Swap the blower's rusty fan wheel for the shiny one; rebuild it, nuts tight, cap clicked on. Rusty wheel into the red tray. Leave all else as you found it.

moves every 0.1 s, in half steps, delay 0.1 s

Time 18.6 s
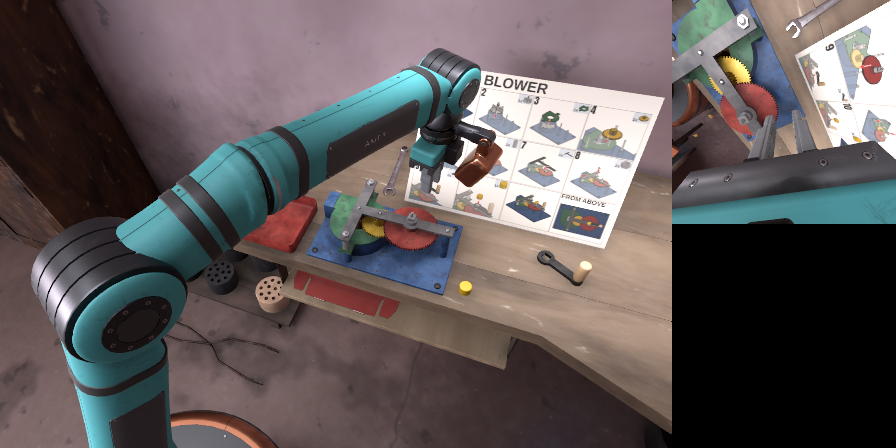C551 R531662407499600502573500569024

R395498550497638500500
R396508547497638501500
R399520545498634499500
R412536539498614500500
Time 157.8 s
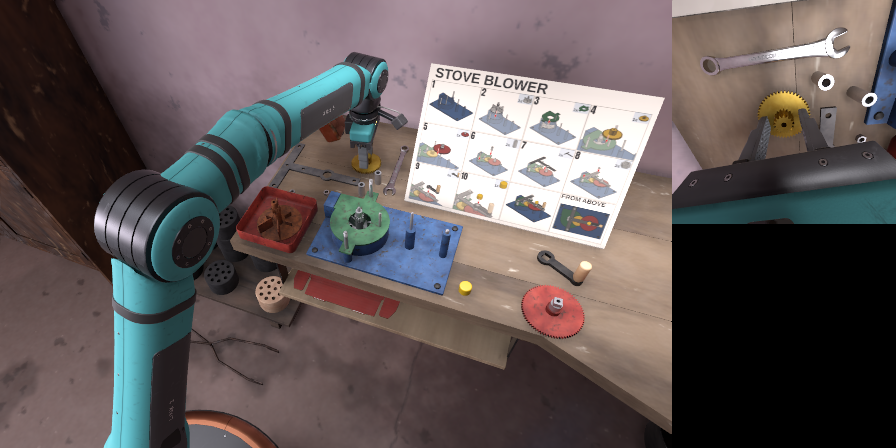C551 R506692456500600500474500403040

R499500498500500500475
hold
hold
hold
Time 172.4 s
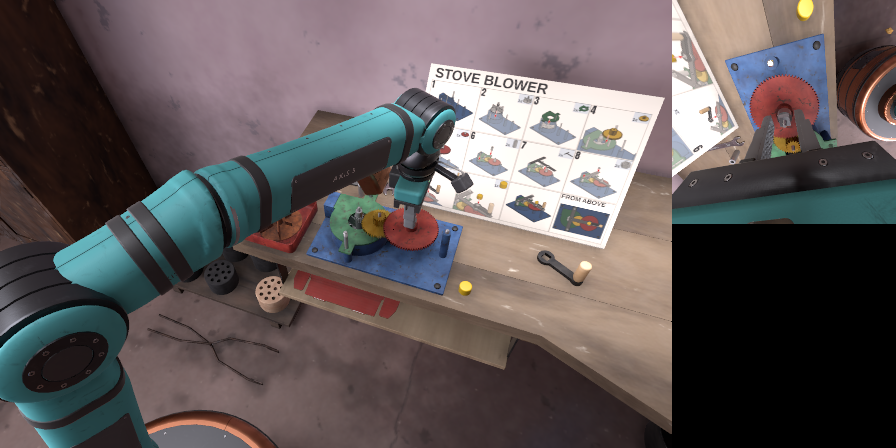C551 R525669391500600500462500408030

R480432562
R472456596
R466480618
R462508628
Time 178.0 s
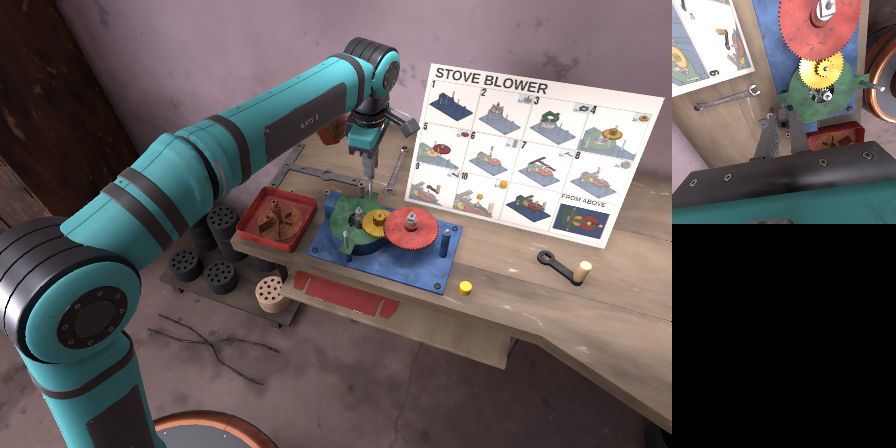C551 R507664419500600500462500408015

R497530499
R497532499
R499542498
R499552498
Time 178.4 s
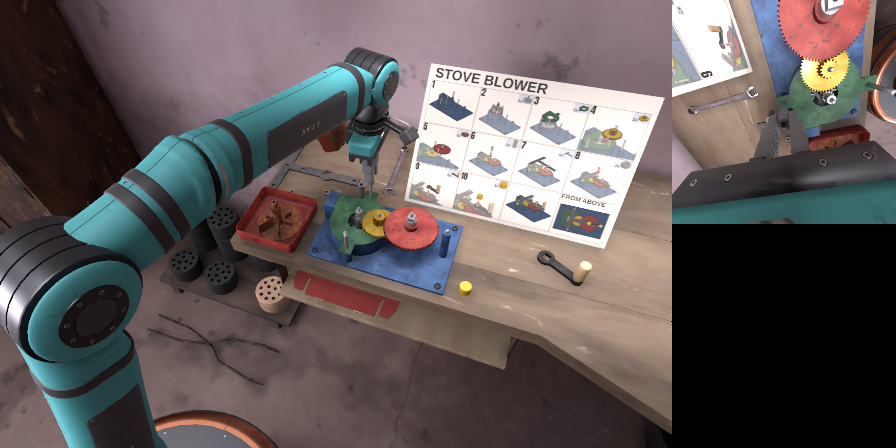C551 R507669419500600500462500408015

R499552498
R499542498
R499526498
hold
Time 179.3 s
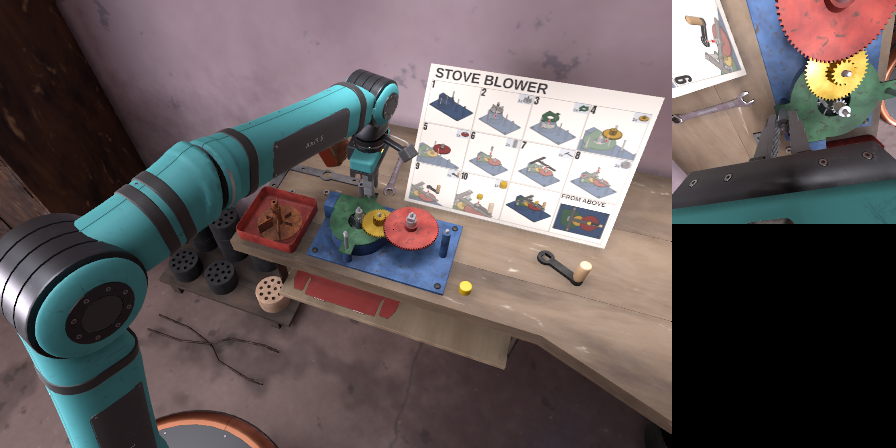C551 R507678419500600500462500408015

hold
hold
hold
R499488498
R499472498
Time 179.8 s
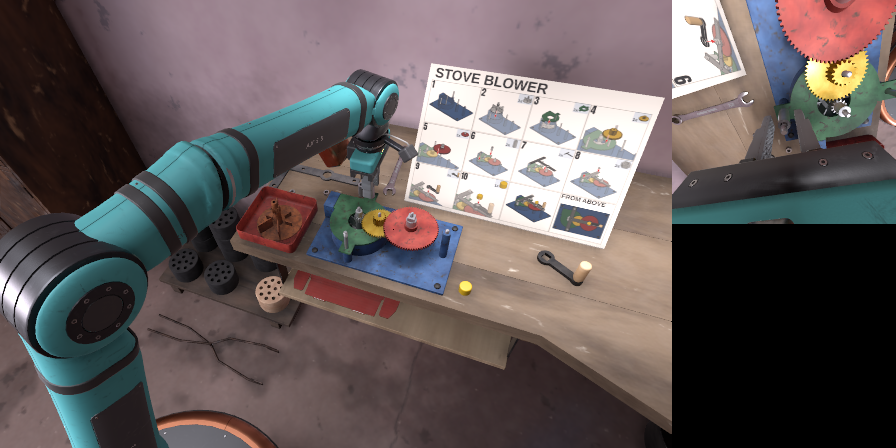C551 R507678419500600500462500408030

R499454498
R497440499
R493442514
R484452539
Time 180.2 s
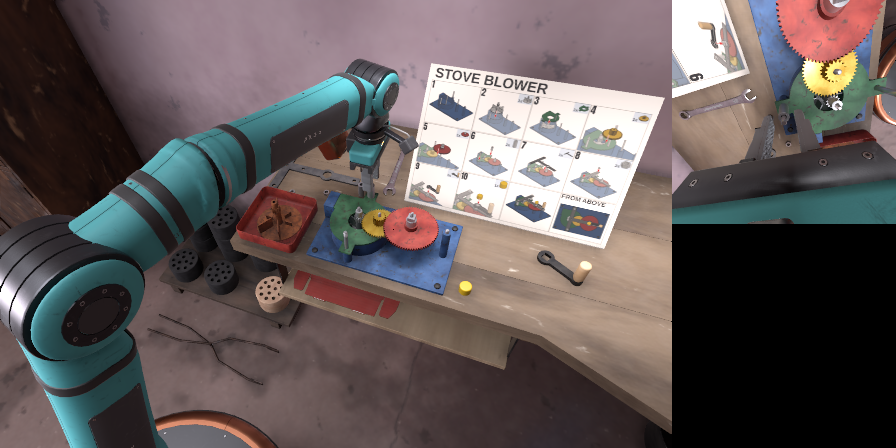C551 R507672419500600500462500408030

R476480562
R471516572
R474542563
R481552543
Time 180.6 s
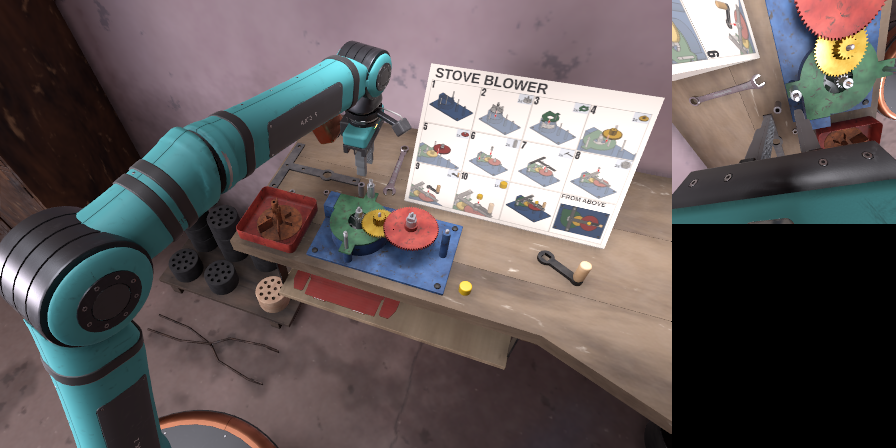C551 R503671429500600500462500408030

R489544522
hold
hold
hold
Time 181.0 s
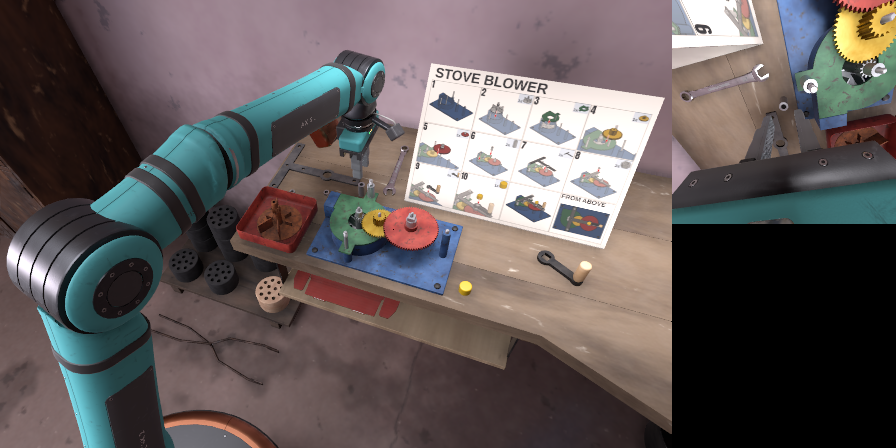C551 R502676432500600500462500408030

hold
hold
R499522498
R499544498
R499564498
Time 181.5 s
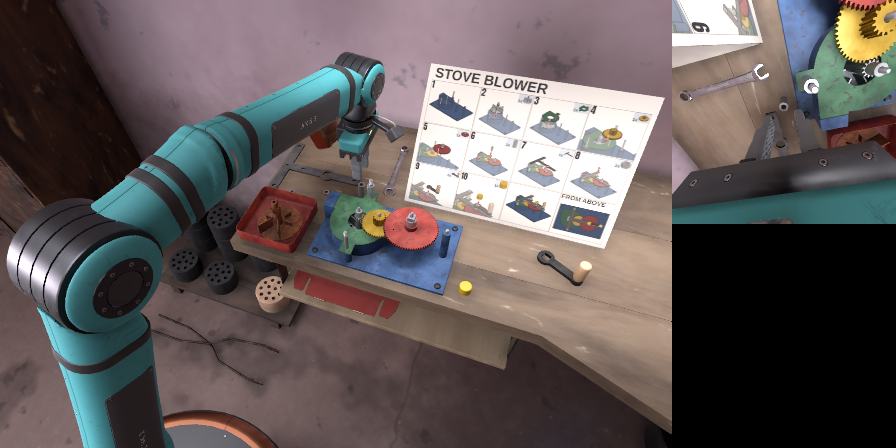C551 R502679432500600500462500408030

R499568498
R499558498
R499544498
R499526498
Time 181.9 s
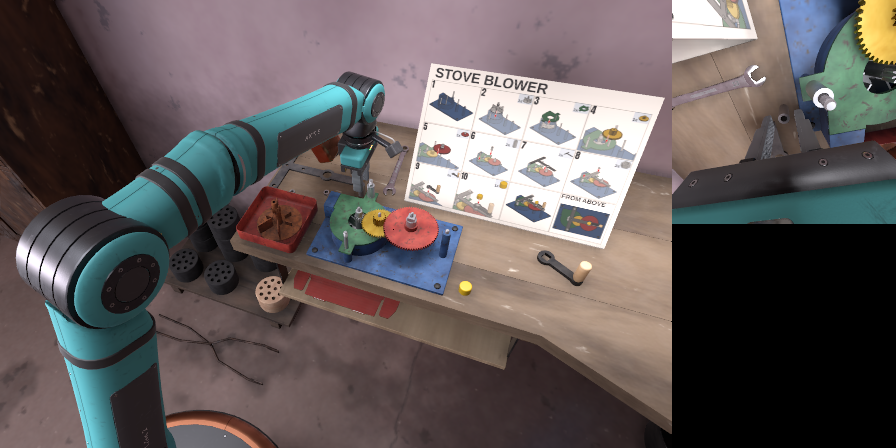C551 R502689432500600500462500408030

hold
hold
R499498498502500499479
hold
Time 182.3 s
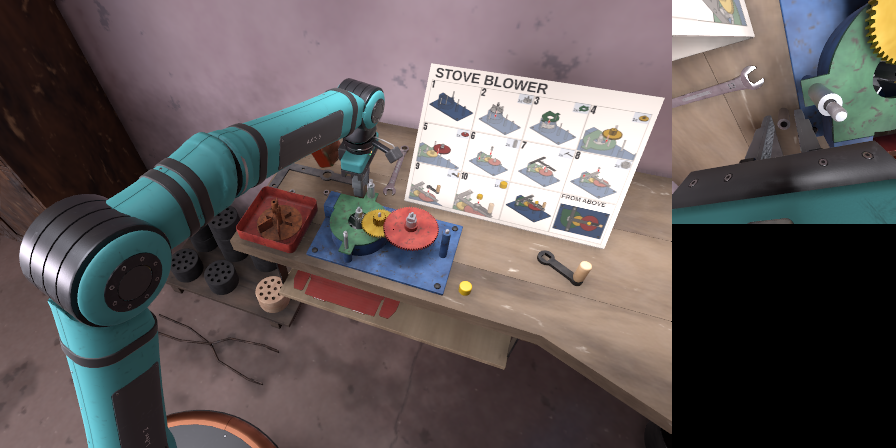C551 R502691432500600500462500408018

hold
hold
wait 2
R498472496
R498444490
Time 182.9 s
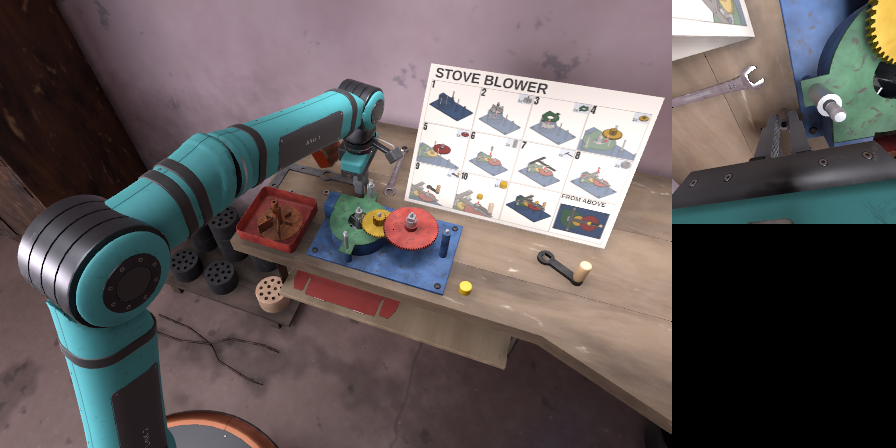C551 R502690432500600500462500408015

R495414472
R491396452
R485398426
R481404406
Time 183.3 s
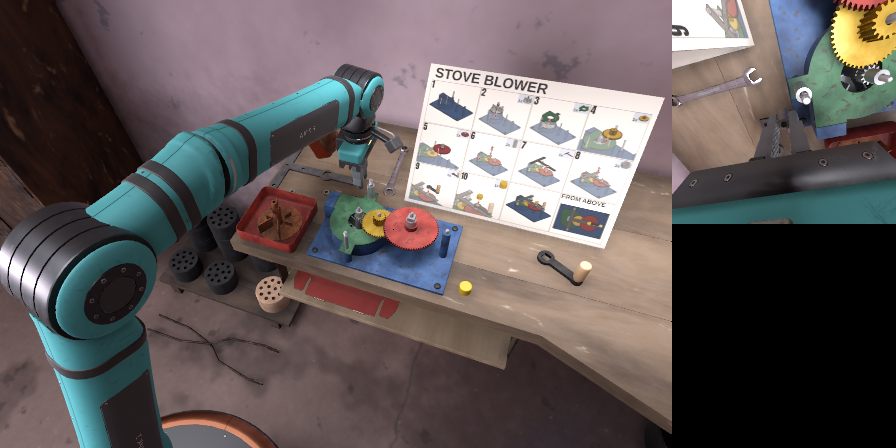C551 R501677426500600501462501408015

R479420390
R477432380498500501500
R476444374
R475456370
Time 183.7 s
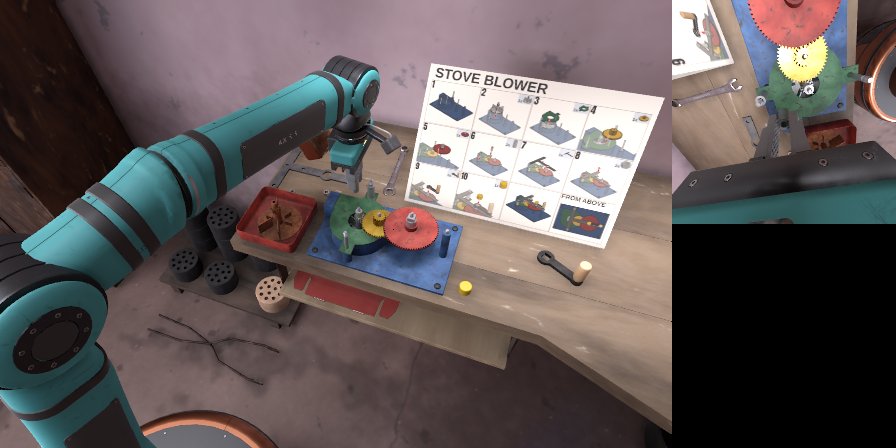C551 R497666409500600501462501407015

R475468370
R474478379
R478492399
R484504424
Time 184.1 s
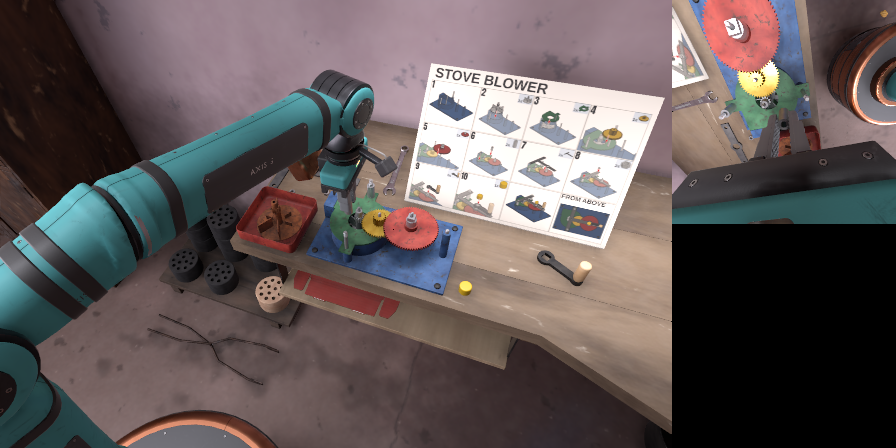C551 R494662392500600501462500408015

R489508453
hold
hold
hold
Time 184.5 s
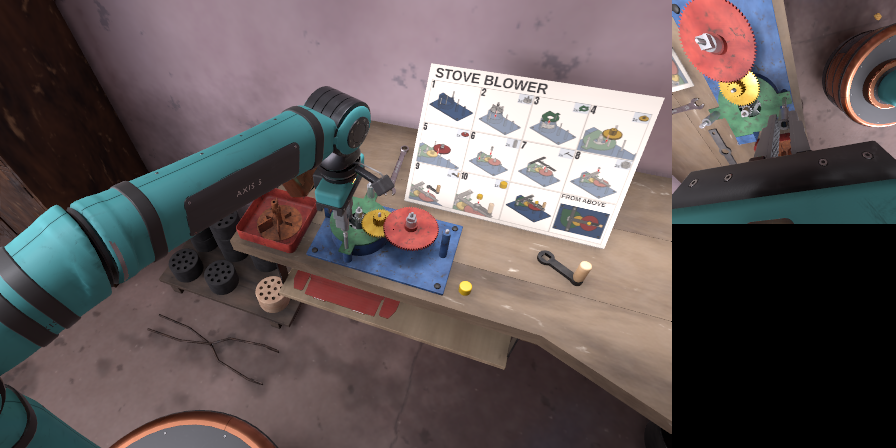C551 R493663385500600500462500408015

hold
R499504498
R500514500
R500522500
R500528500
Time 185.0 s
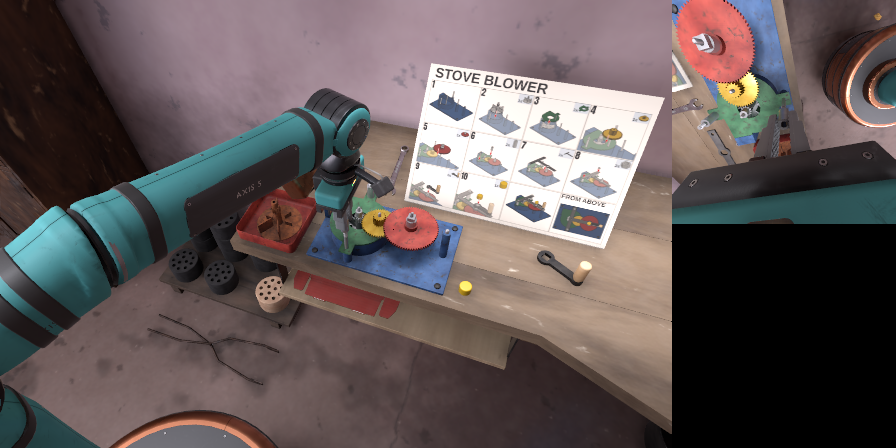C551 R493665385500600500462500408015

R499530498
R498532496
R499542498
R499552498
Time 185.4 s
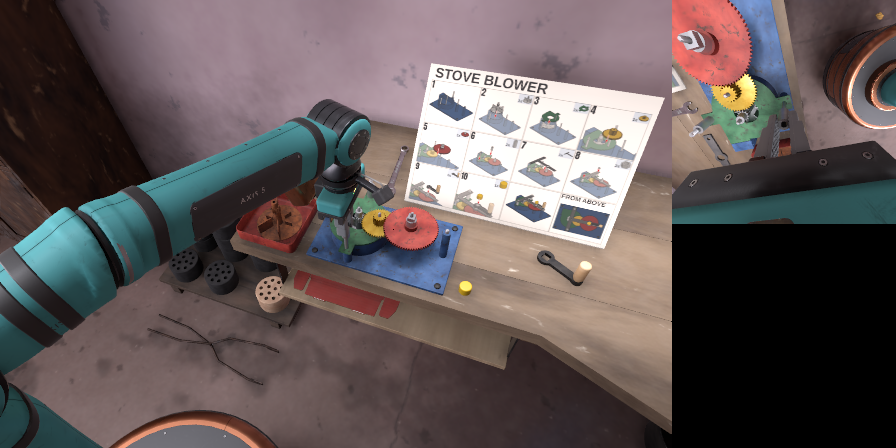C551 R493670385500600500462500408015

R497552499
R499542498
R497526499
hold
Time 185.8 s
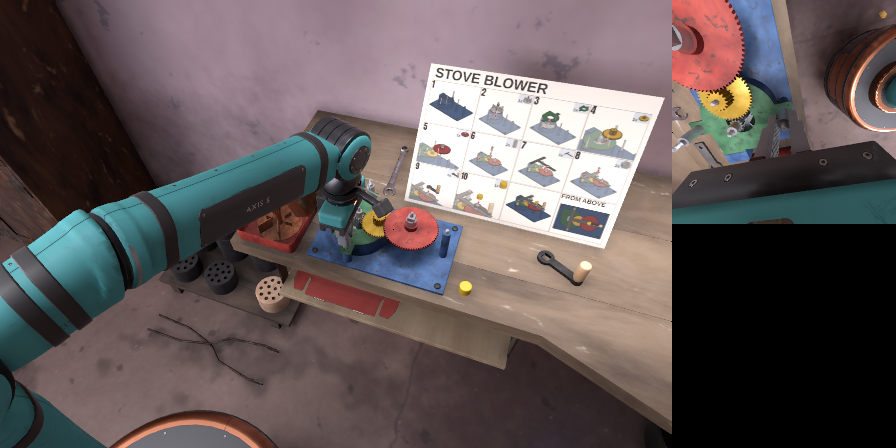C551 R493678385500600500462500408015

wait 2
R499498498
hold
R499498498500500500515
hold
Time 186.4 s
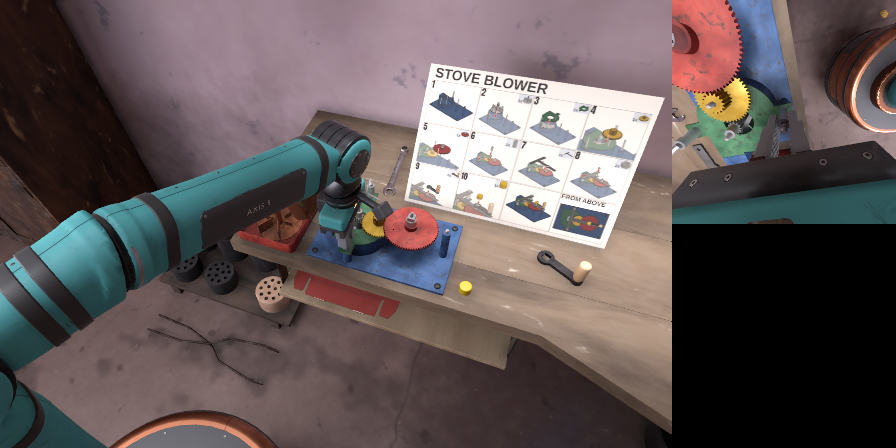C551 R493678385500600500462500408017

hold
hold
R499494498
R499480498
R499462498
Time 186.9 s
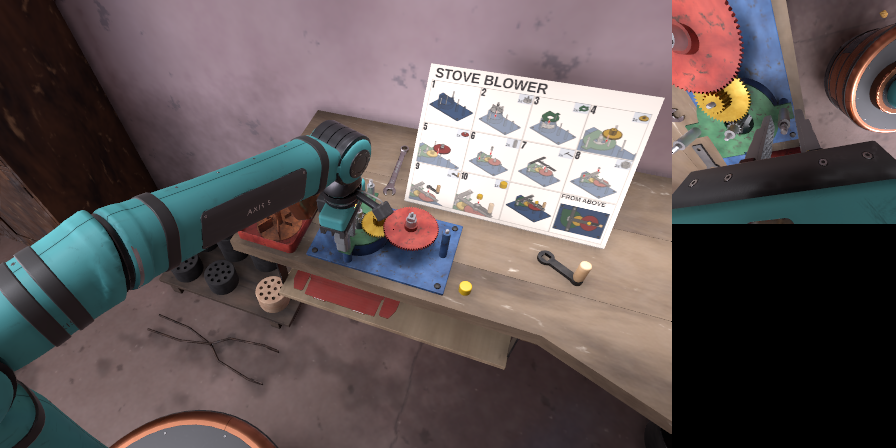C551 R493678385500600500462500408030

R497446499
R497440503
R489448526
R482462555500500500508
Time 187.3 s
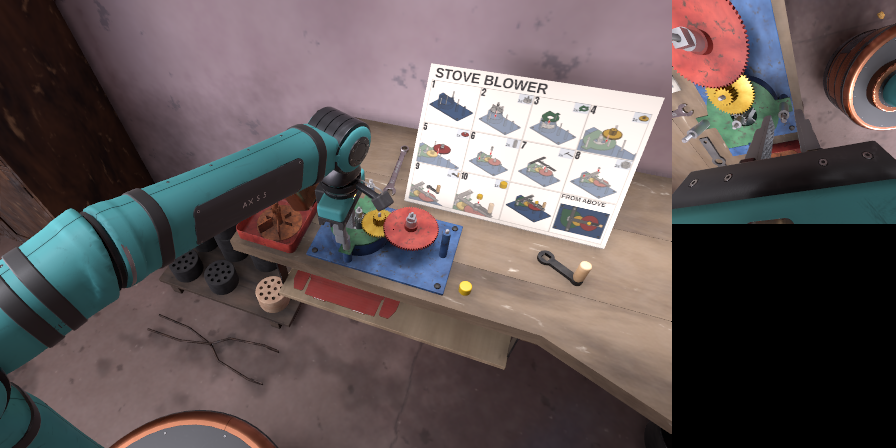C551 R493671385500600500462500408030

R469482588
R461496611
R456506624
R452510630
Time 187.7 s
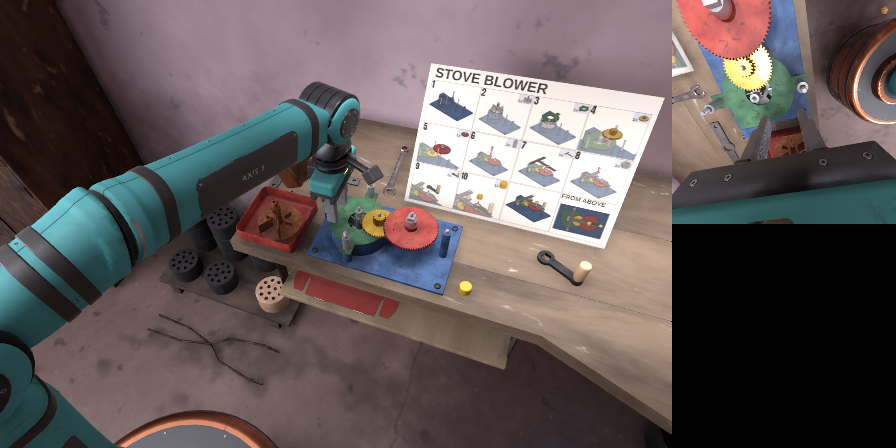C551 R488668398500600500462500408038

R453516632
R453520634
R453522634
R453526634
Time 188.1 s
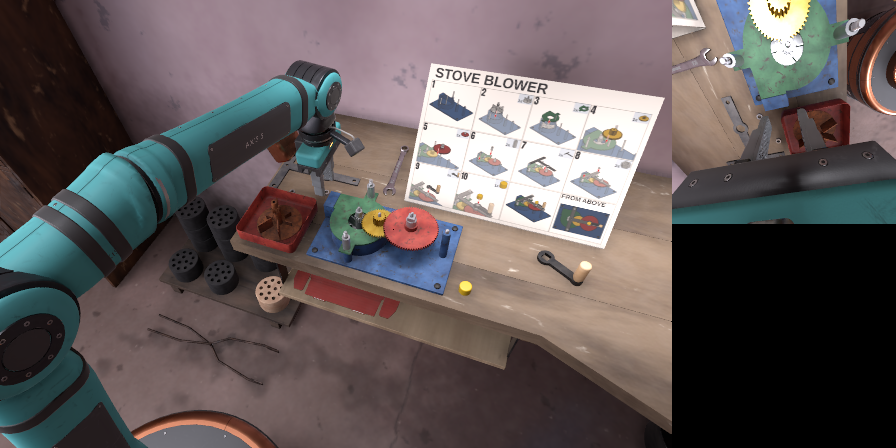C551 R481671421500600499462499408038

R453530632
R454534629
R456540624
R460544614
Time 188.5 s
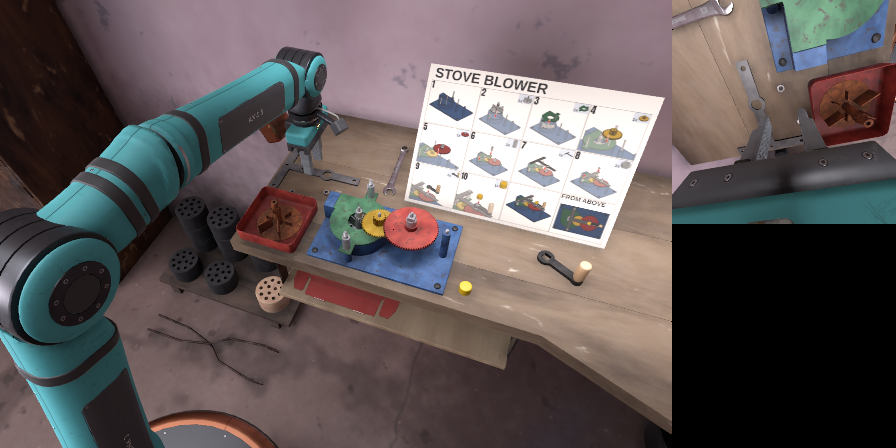C551 R474676441500600499462499408038

R467546589
R478542561
R488528533
hold
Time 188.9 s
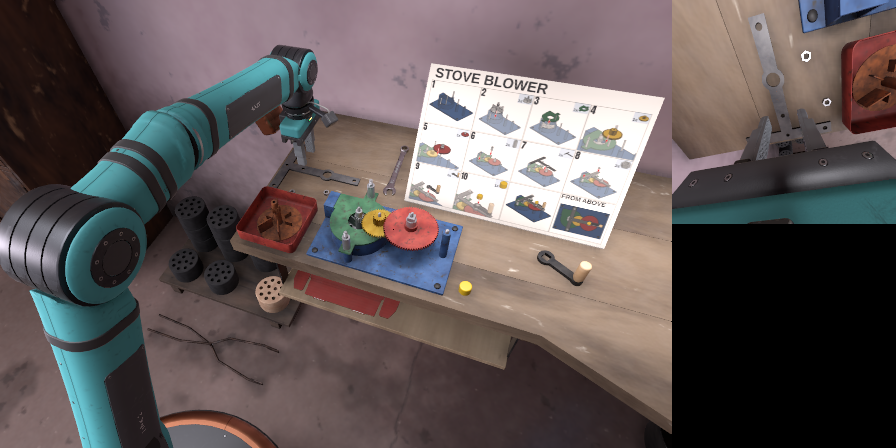C551 R469683453500600499462499408038

R499504503
hold
hold
hold
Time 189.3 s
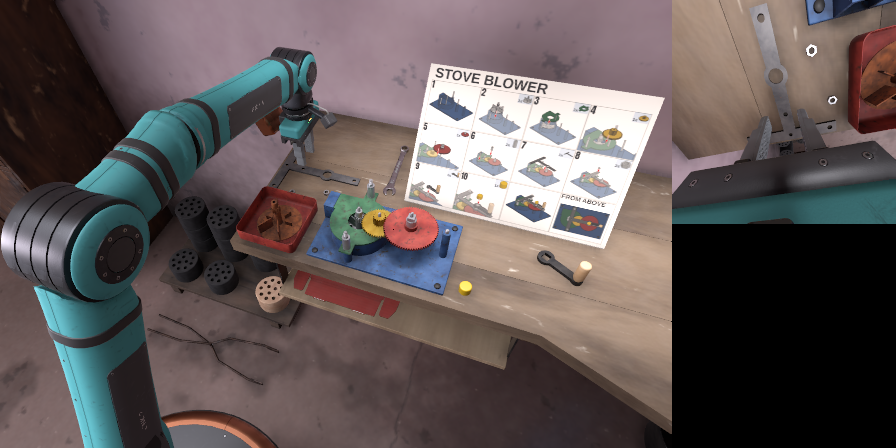C551 R469684454500600500462500408038

R501516497
R501536497
R499552498
R500554500
R499546498
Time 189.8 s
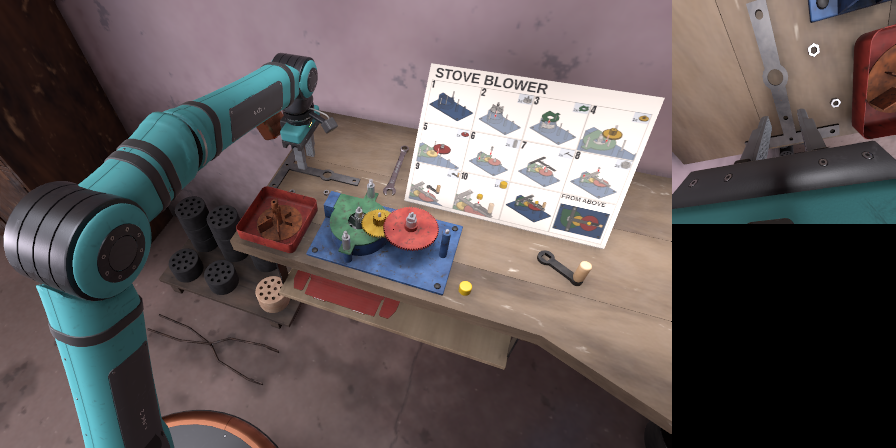C551 R469689454500600500462500408038

R501534497
R501520497
hold
hold
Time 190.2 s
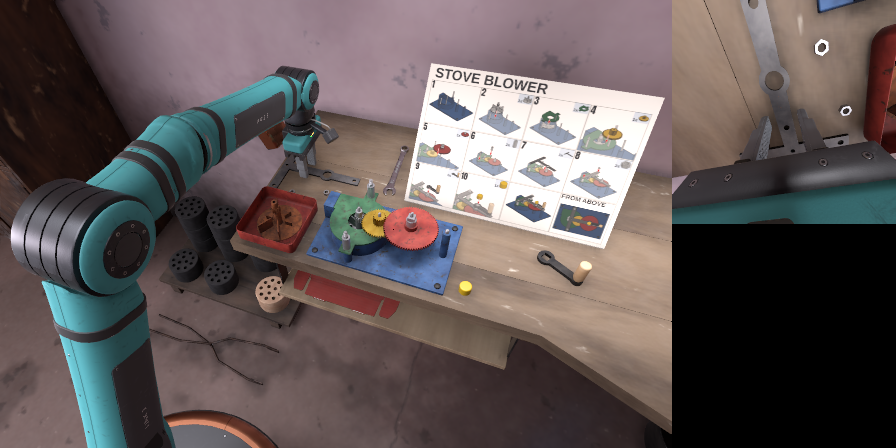C551 R469695454500600500462500408038

R499498498500500500462
hold
hold
hold
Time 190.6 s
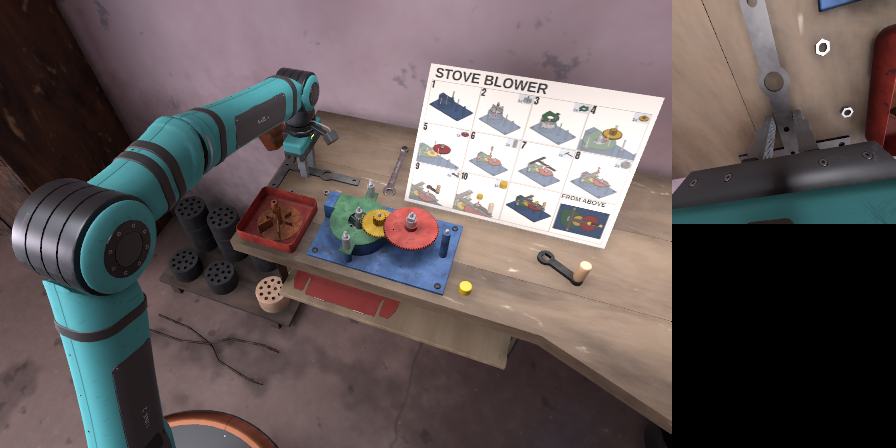C551 R469695454500600500462500408022

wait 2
R502470495
R505440491
R515406479
R527386461
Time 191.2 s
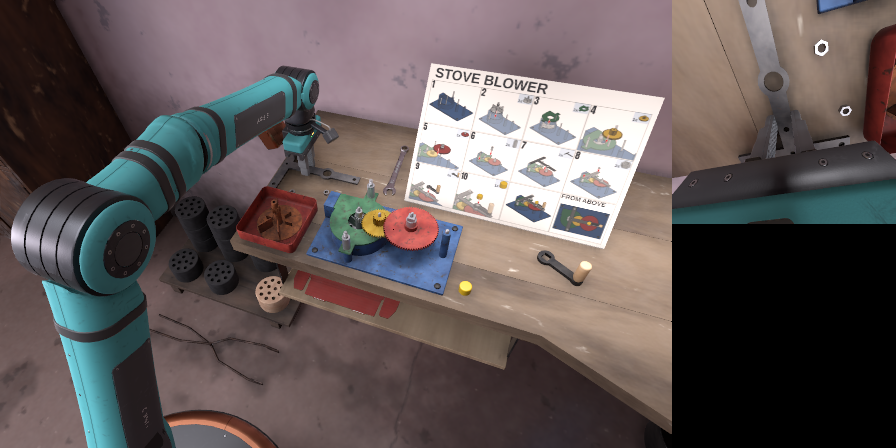C551 R469691453500600500462499408021

R545386441
R559396422
R569410409
R576424400499500498500
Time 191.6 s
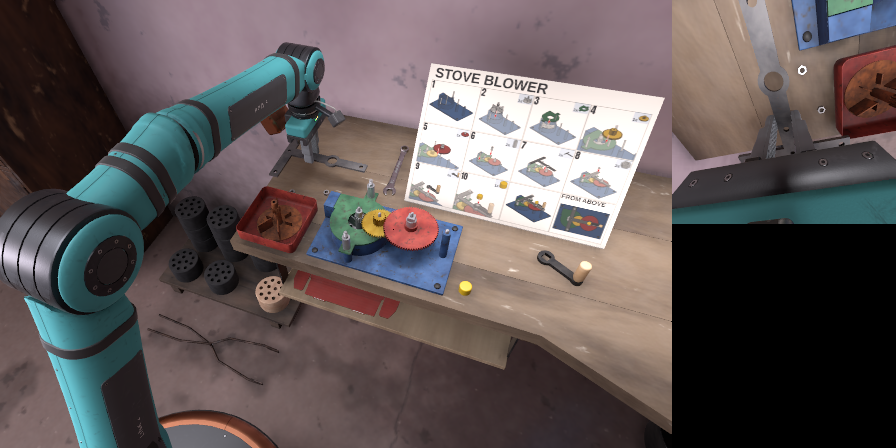C551 R476675445500600500462500407021

R580436394
R582448389
R583458386
R585466385
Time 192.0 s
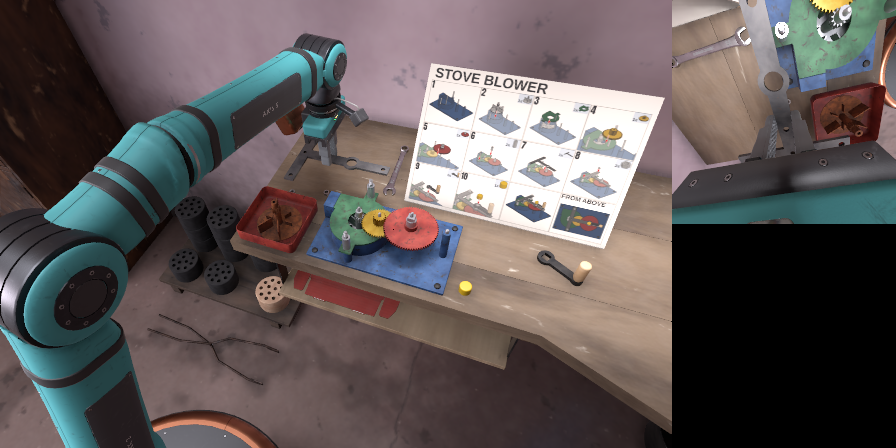C551 R488666429500600500462500407021

R587474385
R587480385
R587486385
R582496389
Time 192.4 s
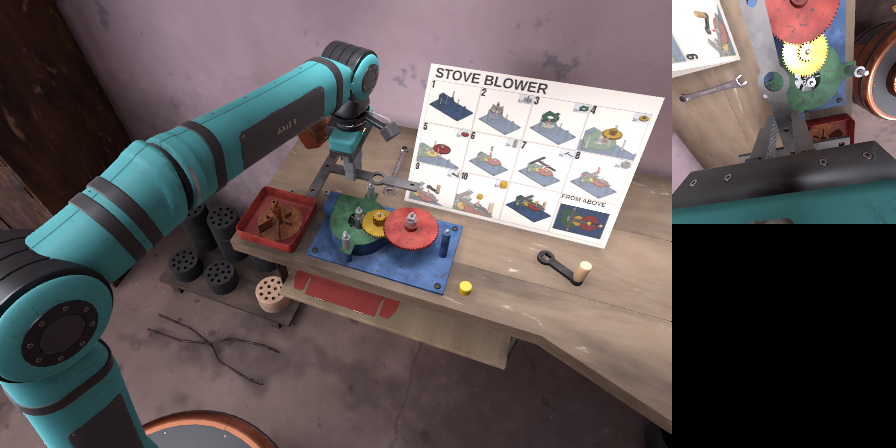C551 R501662412500600500462500407021

R569508405
R552520427
R531528455
R516532476
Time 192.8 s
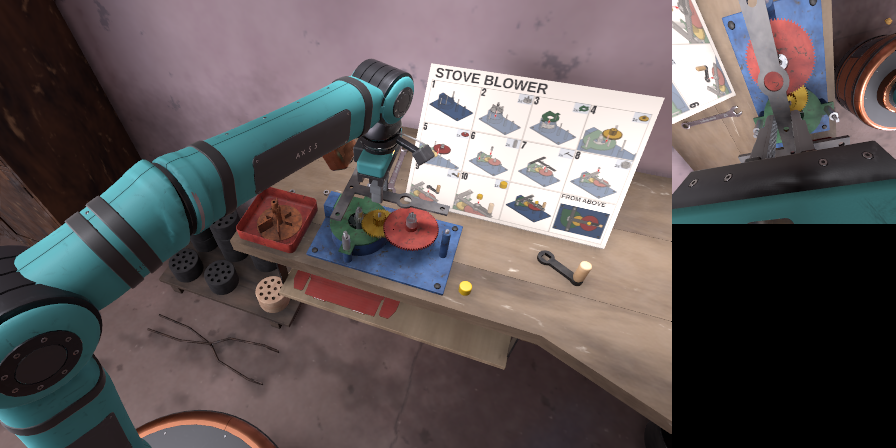C551 R512664398500600500462500407021

R507522491
hold
R499502498
hold
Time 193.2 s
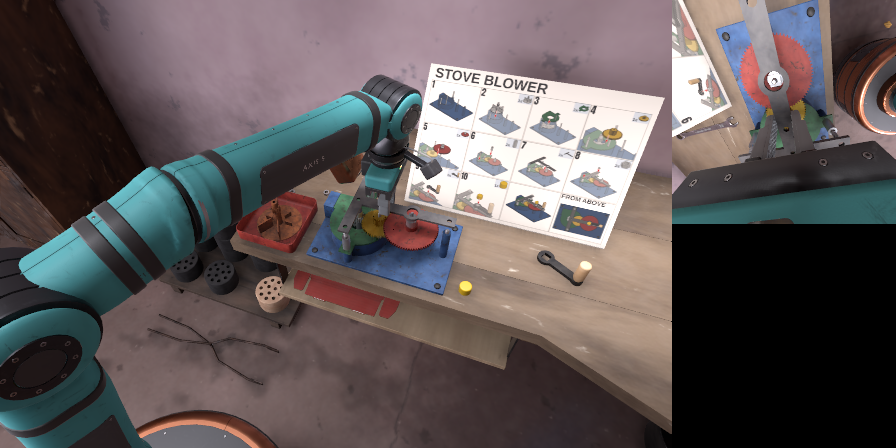C551 R514668396500600500462500407021

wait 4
R497496499
hold
hold
R496506502
R496514502
R496520502
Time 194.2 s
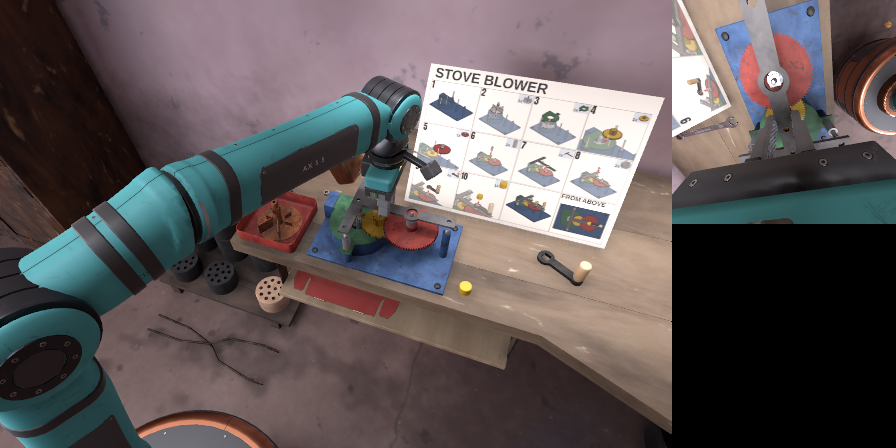C551 R513668396500600500462500407021

R497520499
R497518499
R497518499
R497520499
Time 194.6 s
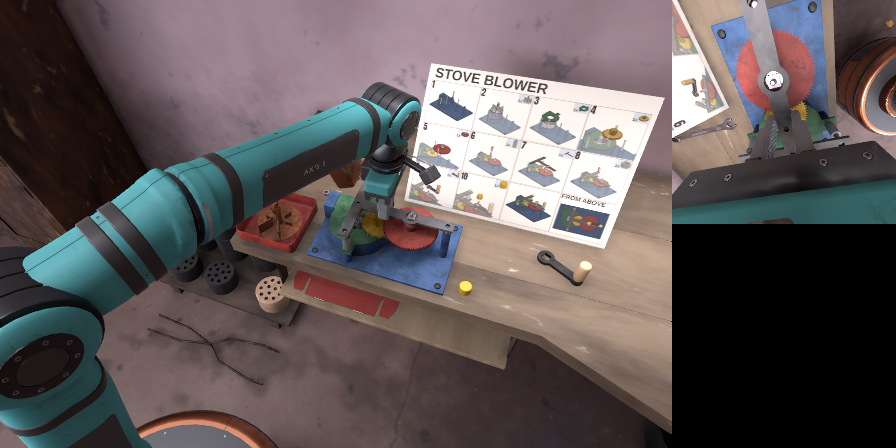C551 R513671396500600500462500407021

R497518499
R497510499
hold
hold
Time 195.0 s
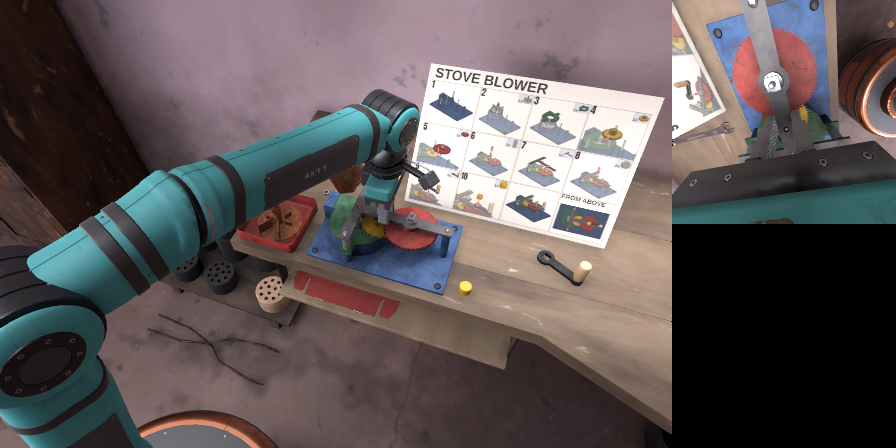C551 R513674396501600499462500407021

hold
R497496499500500500500
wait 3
R497498499500500500517
hold
hold
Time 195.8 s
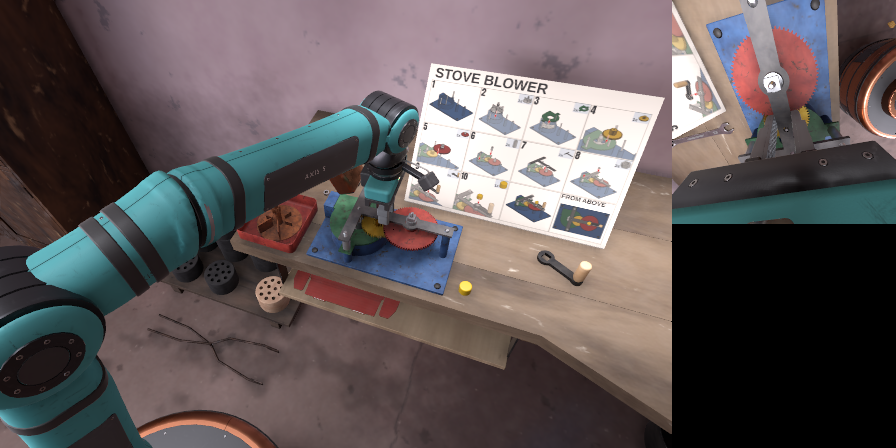C551 R513675396501600499462500407038

hold
R500490500
R496472502
R486456514501500502486
R464450538
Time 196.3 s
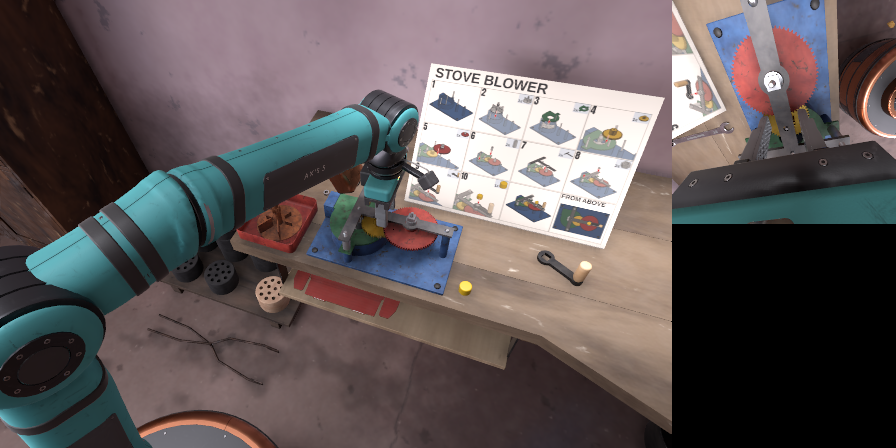C551 R513674396501600499462500407038

R441460563
R423476586
R414492596
R408506602
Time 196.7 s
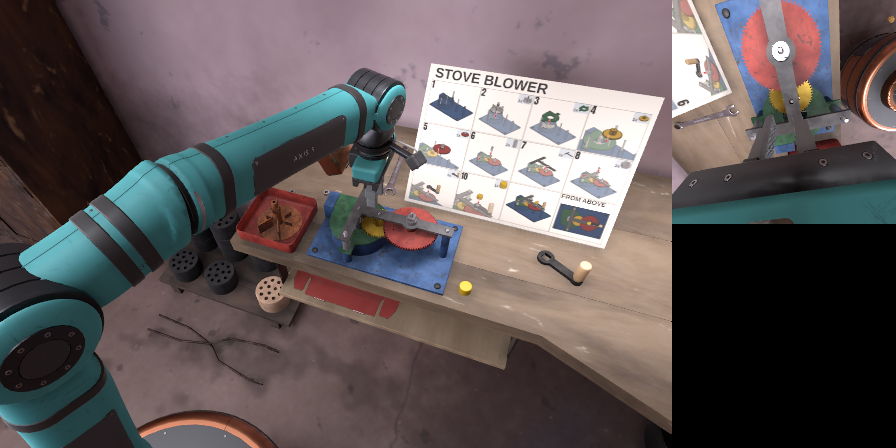C551 R505667406500600499462500407024

R409518604
R408532602
R413544598
R422558588503498501500
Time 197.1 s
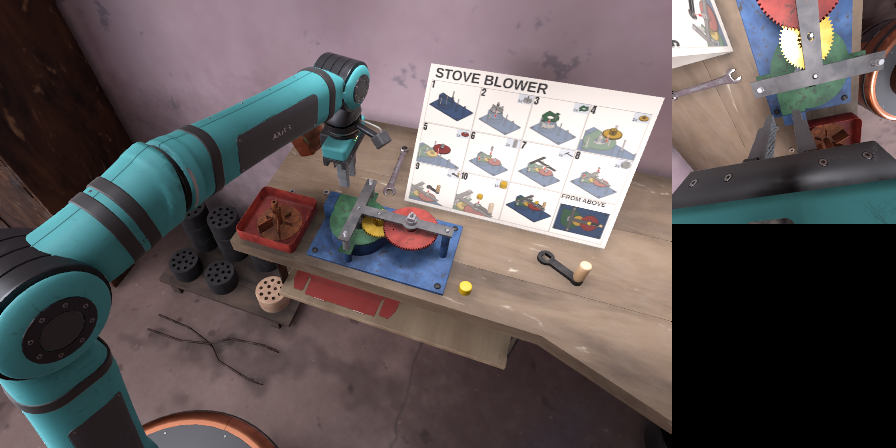C551 R491670422501600499462500407024

R434566572
R453566549
R473554528
R486532512
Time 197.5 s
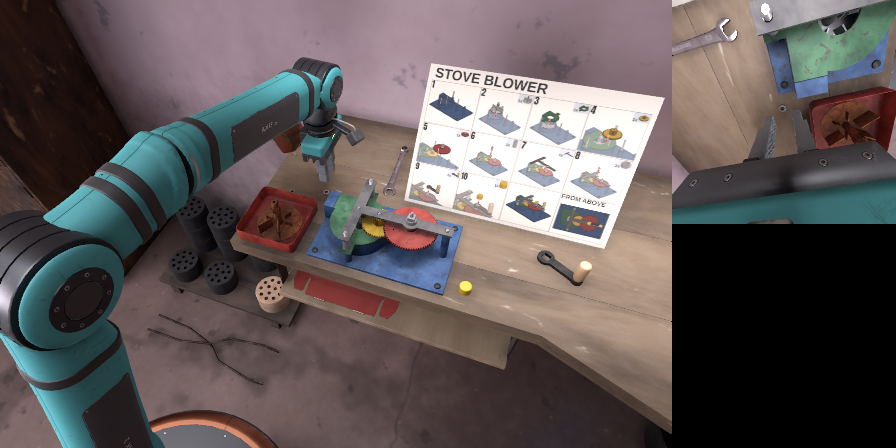C551 R481680433501600500463500407024

hold
hold
hold
hold
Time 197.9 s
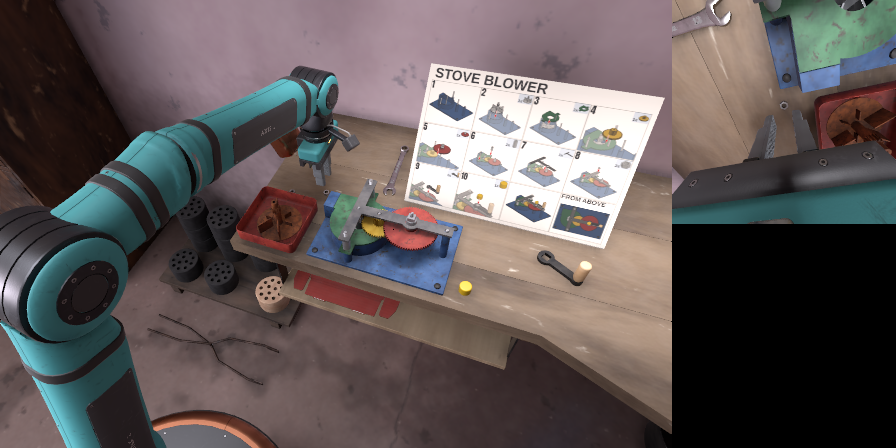C551 R480683434500600500463500407024

hold
hold
R501498497
R503498497
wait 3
R499516498
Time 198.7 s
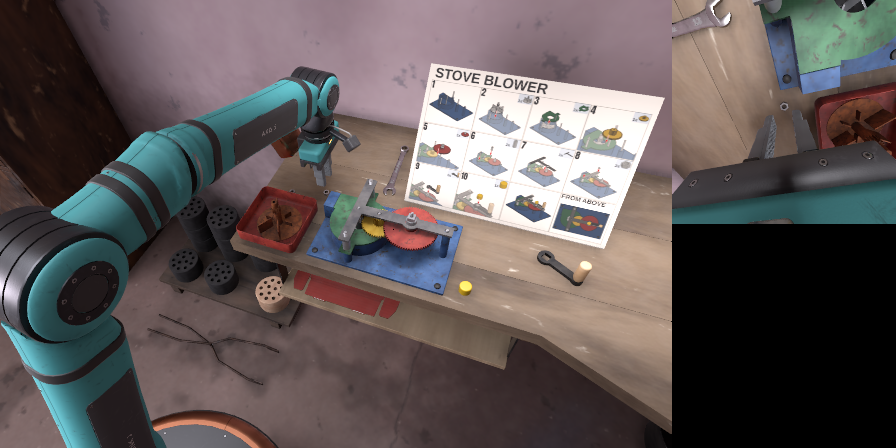C551 R481684434500600500463500407024

R499536498500502500500
R499554498
R499558498
R499548498
